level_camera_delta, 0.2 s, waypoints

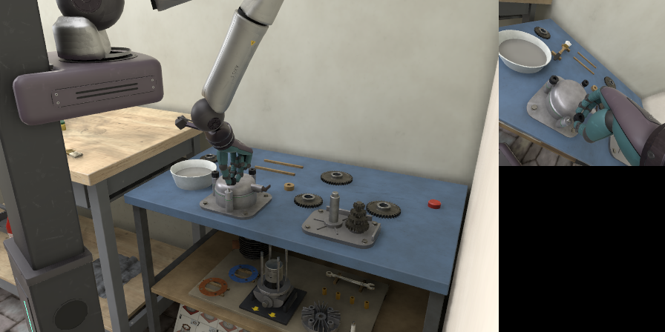R -54 465 1039, 0 100 0, 49 0 87, 13, tips 15 33 123, 23 61 125, 5 61 124, -10 43 56, -22 41 51. Base. Camera 572, -1 38 92, 100 1 0

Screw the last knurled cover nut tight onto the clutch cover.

R500500501500500500487t504525490i498485494m500488495r500500500l501499501 B500500500
